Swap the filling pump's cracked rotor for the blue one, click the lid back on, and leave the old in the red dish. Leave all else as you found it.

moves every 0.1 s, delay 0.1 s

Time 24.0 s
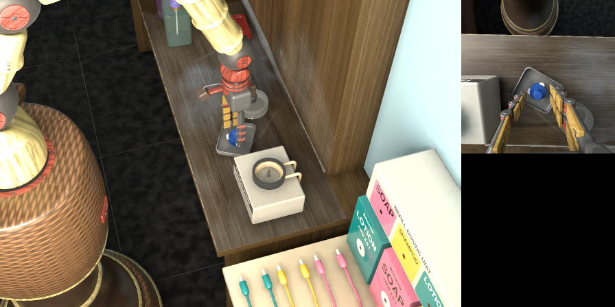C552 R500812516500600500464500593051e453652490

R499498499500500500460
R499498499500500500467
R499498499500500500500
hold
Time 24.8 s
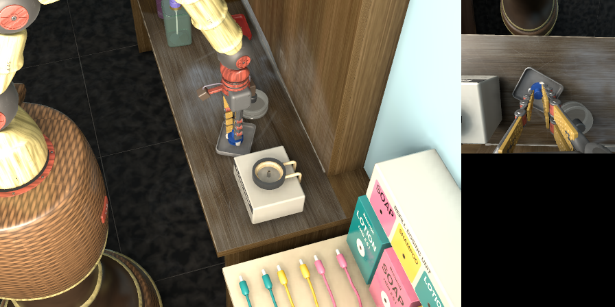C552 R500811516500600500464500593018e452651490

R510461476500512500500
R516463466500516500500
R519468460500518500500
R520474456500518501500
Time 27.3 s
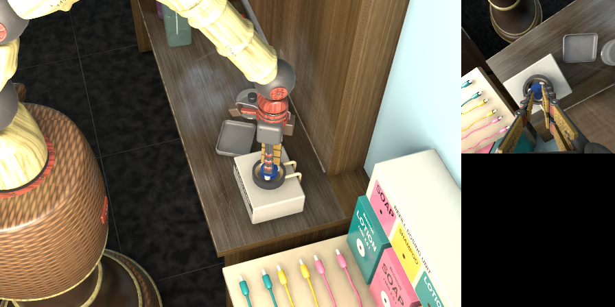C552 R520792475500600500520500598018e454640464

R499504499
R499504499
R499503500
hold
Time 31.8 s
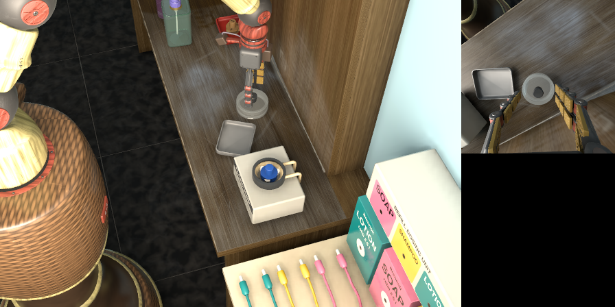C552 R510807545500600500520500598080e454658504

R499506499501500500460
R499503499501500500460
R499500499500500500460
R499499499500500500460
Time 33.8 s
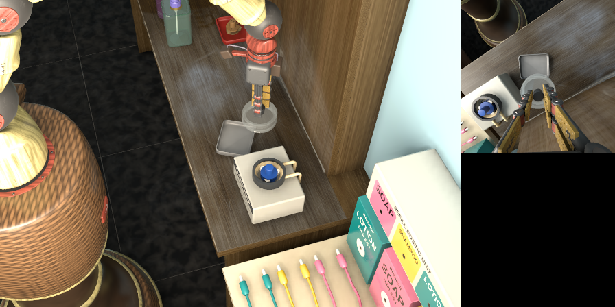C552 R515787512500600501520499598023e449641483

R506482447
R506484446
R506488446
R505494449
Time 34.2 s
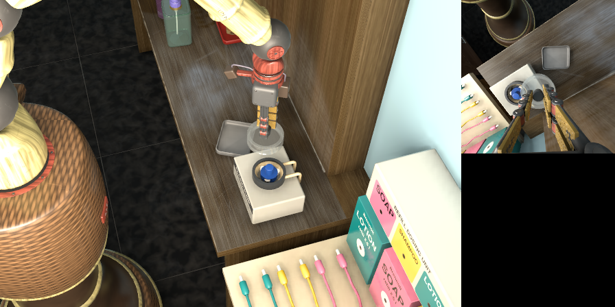C552 R518780489500600501520499598023e447635471

R504503461
R502512475
R500515488
R499511497
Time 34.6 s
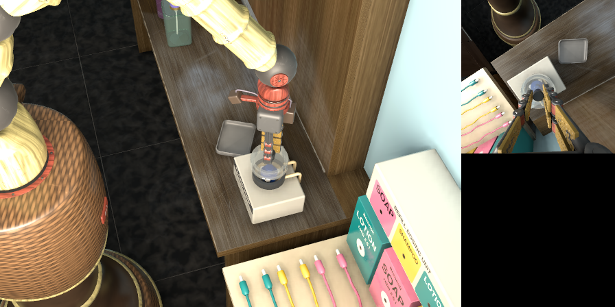C552 R520783475499600501520499598023e449635463

R499505499
R499500499
hold
hold
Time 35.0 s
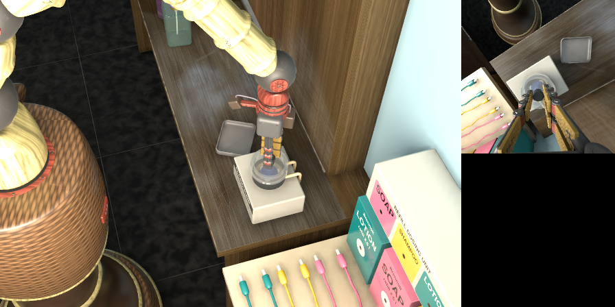C552 R520785475500600500520500598023e451637463

hold
R499501500
R499503500
R499504499
R499504499
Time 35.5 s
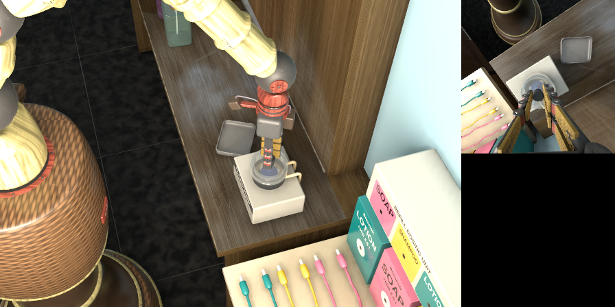C552 R520786475500600500520500598023e451638463

R499505499
R499505499
R498506499
R497509499
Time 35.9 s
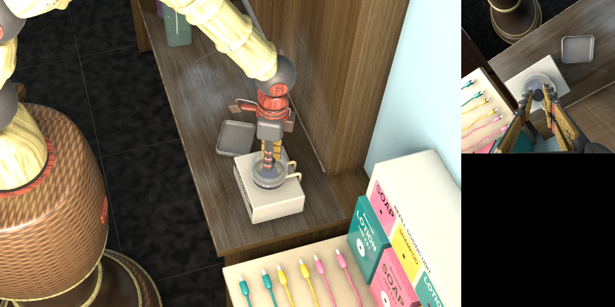C552 R520788475500600500520500598023e453639463

R497511499500500500500
R497512500
hold
hold
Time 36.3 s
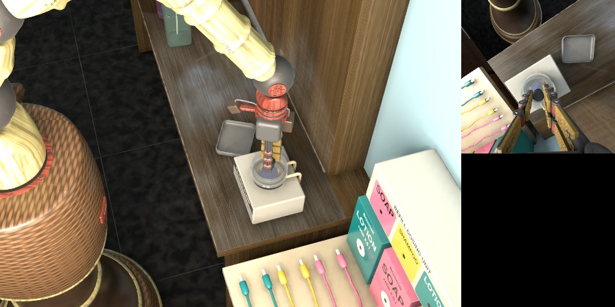C552 R520789475501600500520500598023e453639463

R498507500
R498503500
R498500500
R499497500
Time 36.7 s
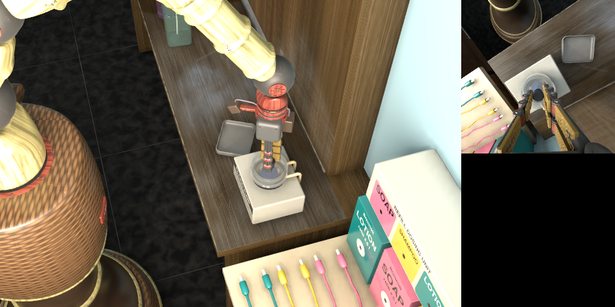C552 R520789475500600500520500598023e453639463

hold
hold
hold
hold
hold
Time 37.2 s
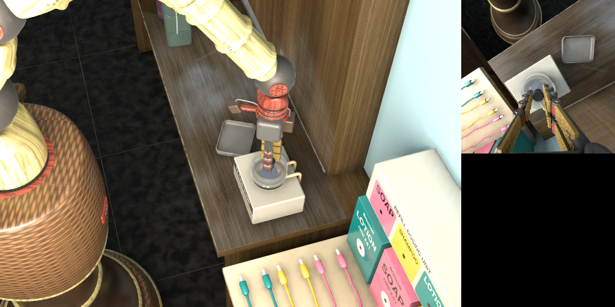C552 R520789475500600500520500598023e452639463

R499497500500500500519
hold
hold
hold
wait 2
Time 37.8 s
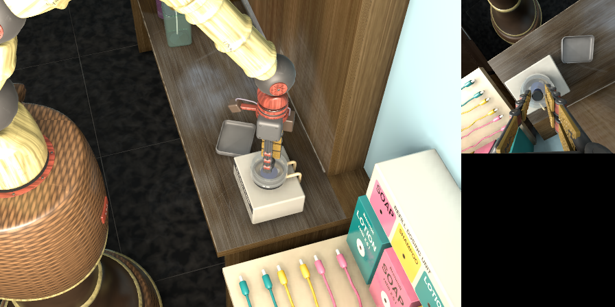C552 R520788475500600500520500598037e452639463

hold
hold
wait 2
R498487499500500500540
R496475499500500500540
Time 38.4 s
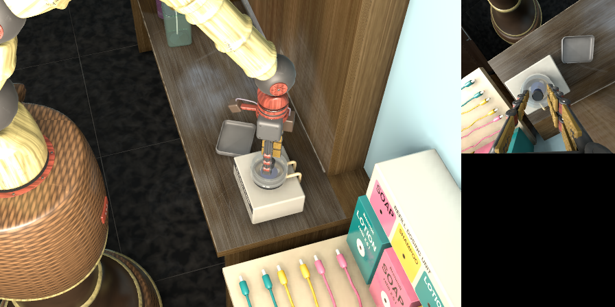C552 R520788475500600500520500598043e452639463

R491462501500500499540
R483458502500500500540
R477463504500500500540
R473474505500500501540
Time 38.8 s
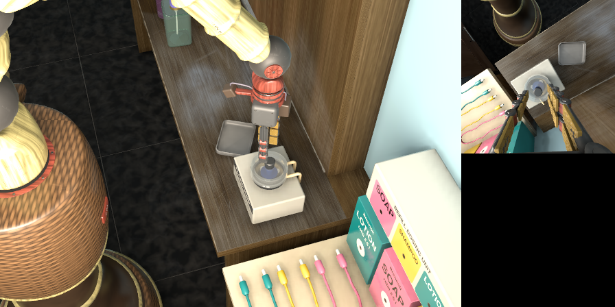C552 R516774476501600500520500598047e443630462

R477485504500500501540
R484492502500500501537
R491497501
hold
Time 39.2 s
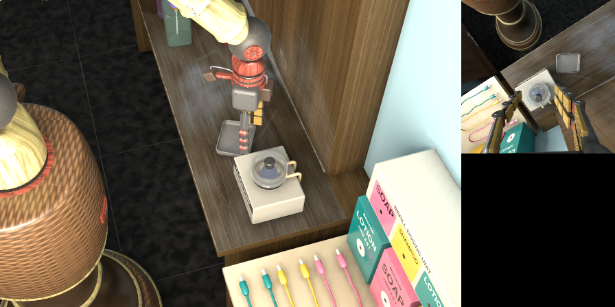C552 R507767477500600500520500598080e433624462

hold
hold
hold
hold
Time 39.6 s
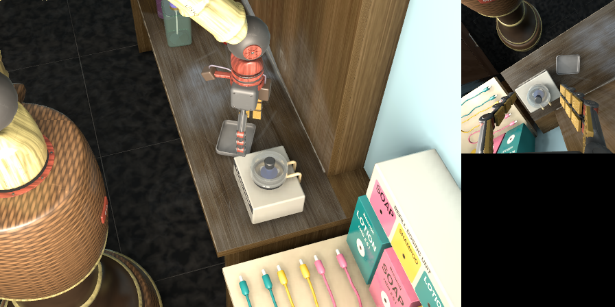C552 R506767478500600500520500598100e433624462

hold
hold
hold
hold
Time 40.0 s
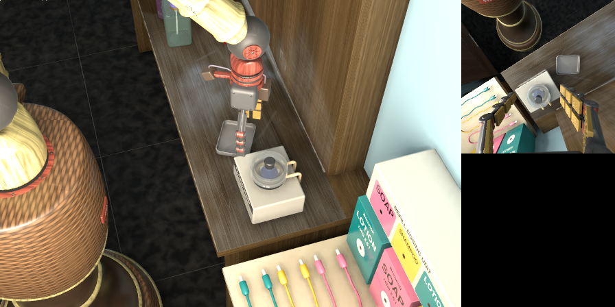C552 R506767478500600500520500598100e433624462

hold
hold
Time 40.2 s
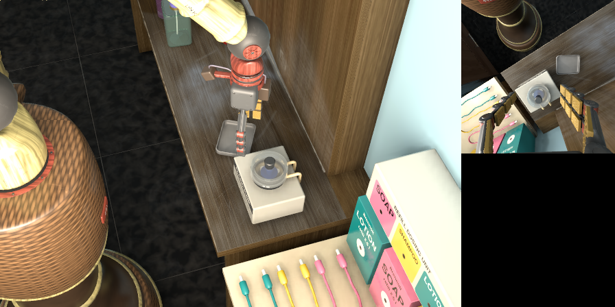C552 R506767478500600500520500598100e433624462

hold
hold
hold
hold
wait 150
done
